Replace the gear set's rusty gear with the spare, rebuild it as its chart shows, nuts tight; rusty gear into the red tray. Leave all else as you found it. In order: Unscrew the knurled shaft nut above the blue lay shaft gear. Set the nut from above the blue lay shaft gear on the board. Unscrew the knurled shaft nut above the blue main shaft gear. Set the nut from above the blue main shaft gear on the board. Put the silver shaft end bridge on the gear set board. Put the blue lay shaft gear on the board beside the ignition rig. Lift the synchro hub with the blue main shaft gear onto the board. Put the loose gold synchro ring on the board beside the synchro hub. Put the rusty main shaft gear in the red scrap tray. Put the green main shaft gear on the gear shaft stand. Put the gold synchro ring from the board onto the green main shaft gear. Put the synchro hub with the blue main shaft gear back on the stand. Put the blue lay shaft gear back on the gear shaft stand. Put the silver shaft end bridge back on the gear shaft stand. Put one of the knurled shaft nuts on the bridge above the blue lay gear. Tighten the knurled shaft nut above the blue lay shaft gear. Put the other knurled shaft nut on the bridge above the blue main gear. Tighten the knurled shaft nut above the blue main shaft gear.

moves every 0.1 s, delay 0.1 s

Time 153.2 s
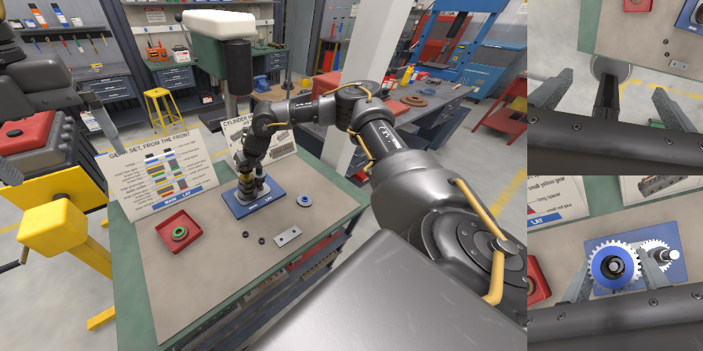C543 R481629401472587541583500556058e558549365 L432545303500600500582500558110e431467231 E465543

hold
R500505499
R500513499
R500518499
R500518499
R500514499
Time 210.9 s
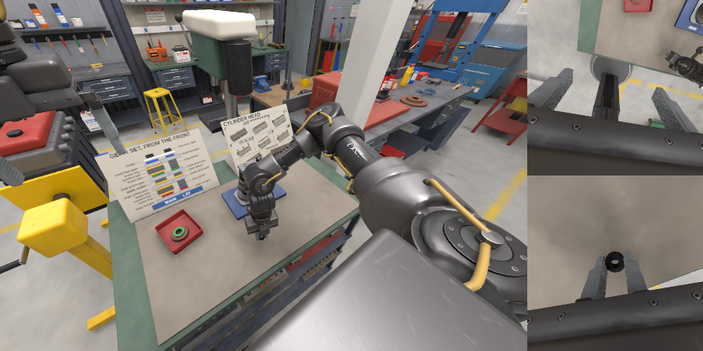C543 R499667345500600500593500537024e544563365 L432545303500600500582500558110e430468231 E465543

R493440523500457500500e506449499
R491439528499451500500e506449496
R491440530500449499500
R491439531500446499500
R491443531500445500500
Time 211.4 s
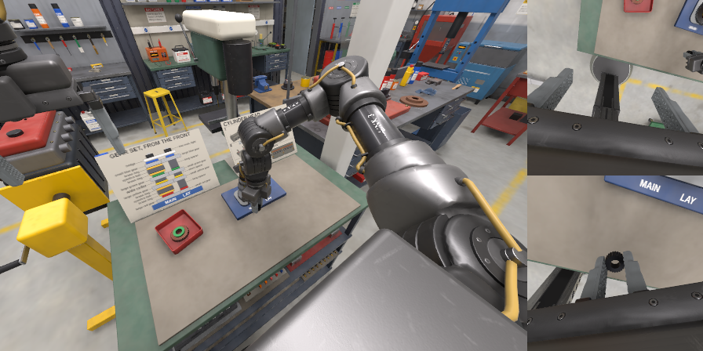C543 R495636357500600500538500592024e547538364 L432545303500600500582500558110e430468231 E465543

R489451536500445500500
R487463543500445500500
R484481552500448500500e479492496
R481494559500451500500e469503498
R483504559501459500500e464514500
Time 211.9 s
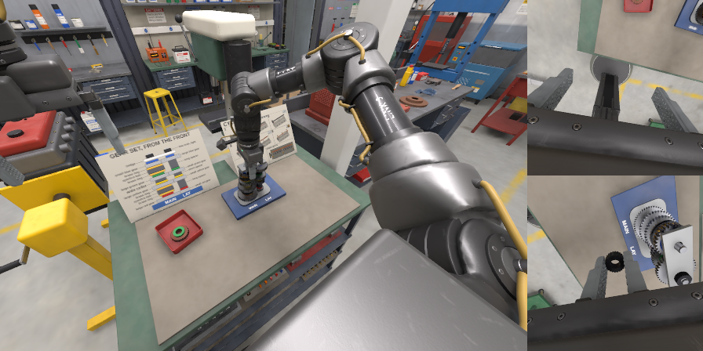C543 R488617379500600499448501585024e544524361 L432545303500600500582500558110e430468231 E465543

R484506553501467500500e463515498
R489506539501477500500e468513497
R492504525501485500500e476508496
R497503511e489505498
R499500503501498500500e497503500
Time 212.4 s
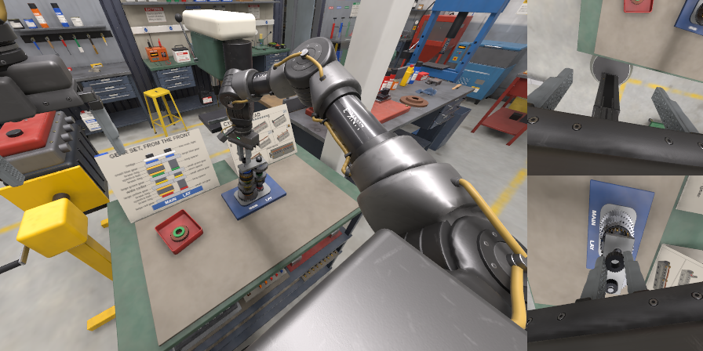C543 R482620399500600499416500554024e528530359 L432545303500600500582500558110e430468231 E465543

R500500500
hold
hold
R500500500
R500500500
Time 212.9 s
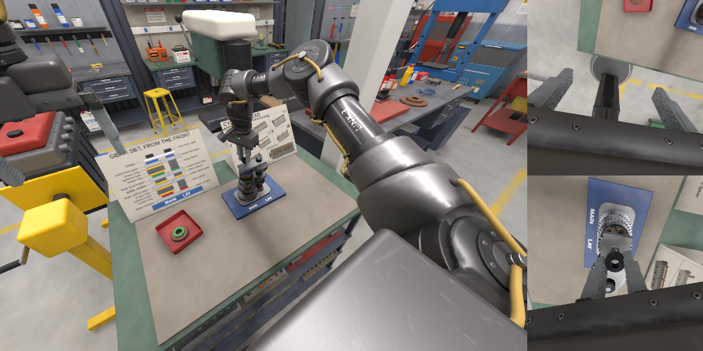C543 R482620400500600500416500554024e526531359 L432546303500600500582500558110e430468231 E465543

R500505499
R500510499
R501513499
R500511500
R500507500
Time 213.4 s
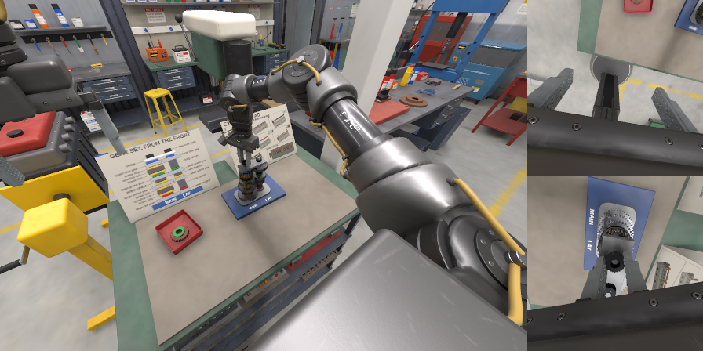C543 R482624400500600500416500554024e526533360 L432545303500600500582500558110e430468231 E465543

hold
hold
hold
hold
R500501500500525500500
R500502500500550500500
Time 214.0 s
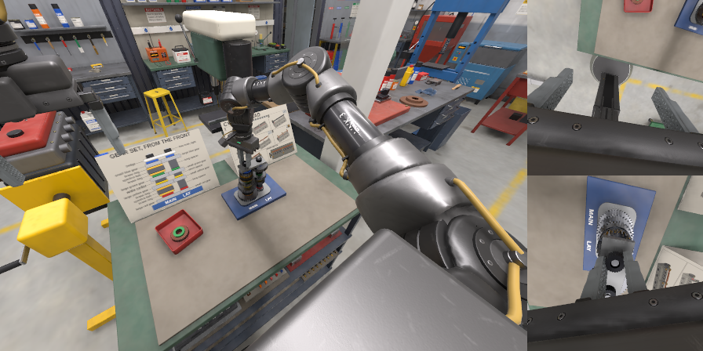C543 R482624400500600500416500554024e526534360 L432546303500600500582500558110e430468231 E465543

R500501500500563500500
R500501500500564500500
R500501500500564500500
R500501500500564500500e499506501
R500501500500564500500e499501500
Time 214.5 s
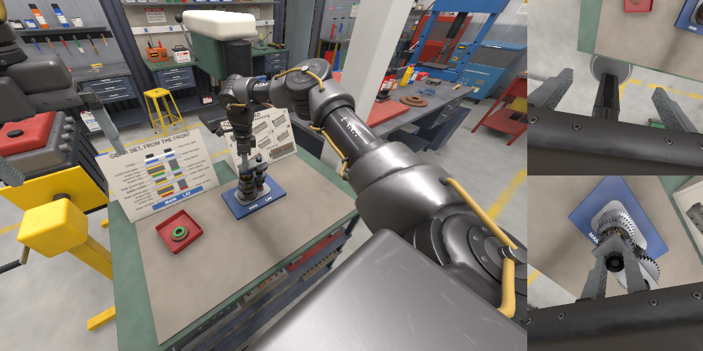C543 R482625400500600500499500600024e528539361 L432545303500600500582500558110e430468231 E465543

R500501500500565500500e499500500
R500501500500564500500e499501500
R500501500500564500500e500500500
R500501500500564500500e500500500
R500501500500564500500
